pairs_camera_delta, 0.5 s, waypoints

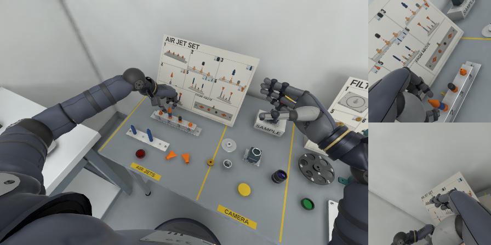R 186 -55 382, -94 -26 23, 35 -72 59, 96, tips 15 -12 123, 21 106 124, 4 106 125, -13 107 122, -28 104 102. L -62 -60 724, 2 59 81, -82 46 -32, 12, tips 14 -27 124, 16 -64 125, 7 -44 65, -10 -42 58, -22 -41 53. Base. Head 16 54. Camera 1502, 0 -59 -81

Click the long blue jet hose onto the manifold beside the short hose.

R: position x=+0 y=+0 z=+0 | L: position x=-29 y=+10 z=-53 rotation rx=+0.1 ry=-0.2 rz=+0.2 grip=+4 thumb thumb_x=+0 thumb_y=+2 thumb_z=+0 index index_x=-1 index_y=-5 index_z=+0 middle middle_x=+0 middle_y=+1 middle_z=+7 ring ring_x=+0 ring_y=+1 ring_z=+7 little little_x=+1 little_y=+1 little_z=+6 | base forward=+0 left=+0 turn_left=+0.0
